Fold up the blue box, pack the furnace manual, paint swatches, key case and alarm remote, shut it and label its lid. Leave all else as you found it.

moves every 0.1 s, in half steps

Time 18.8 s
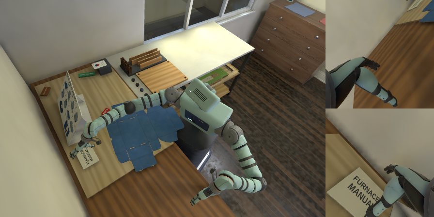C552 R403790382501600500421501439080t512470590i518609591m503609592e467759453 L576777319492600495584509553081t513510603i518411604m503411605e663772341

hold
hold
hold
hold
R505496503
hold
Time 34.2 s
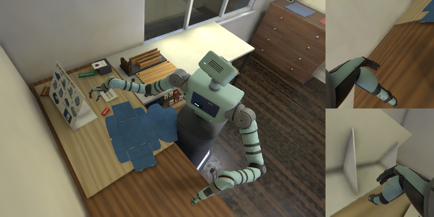C552 R396784486469583454409488540038t513513604i518563605m504564605e500776511 L576777319492600495584509553081t513510603i518411604m503411605e663762358

R484490467482532501500
R486490466482530503500
R486490466482530503500
R484490467482530503500
R484490467482532501500
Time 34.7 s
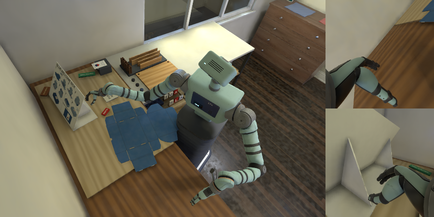C552 R391782477454574451425497566039t513513605i518566605m504565605e498778495 L576777319492600495584509553081t513510603i518411604m503411605e663762358

R487490468484530501500
R492492479490518503500
hold
R502496501500500500500
hold
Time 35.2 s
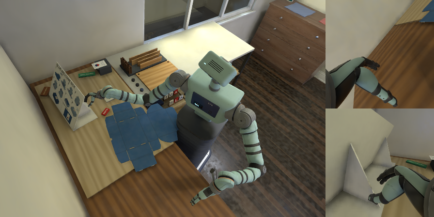C552 R389781473448570452433501574039t513513605i518566605m504565605e497777487 L576777319492600495584509553081t513510603i518411604m503411605e663762358

hold
R491510490t500503500i500497500m500497500
R482524480t500509500i500492500m500492500
R478530479t500506500i500493500m500494500
R478530481t500508498i500496499m500498499
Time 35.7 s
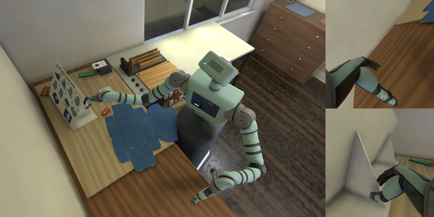C552 R384787469448571452433500574027t513520605i518559605m504559605e495775485 L576777319492600495584509553081t513510603i518411604m503411605e663762358

R478528481t500502500i500498500m500498500
R480524481t500504500i500496500m500496500
R490514488
R499502498t500503500i500496500m500496500
Rt500509498i500495499
